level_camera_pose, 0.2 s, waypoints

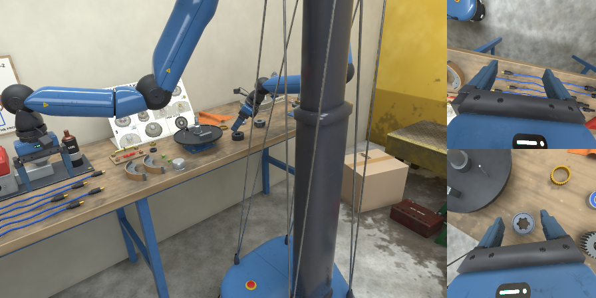R 23 501 1306, -55 82 17, 31 0 95, 76. L -508 388 709, 0 100 0, -79 0 -61, 94. Base. Camera 569, -3 43 90, 100 8 0
R506625576445582517531500595076 L373597427500600500421500439094 B500500500

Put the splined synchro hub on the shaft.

R506628576
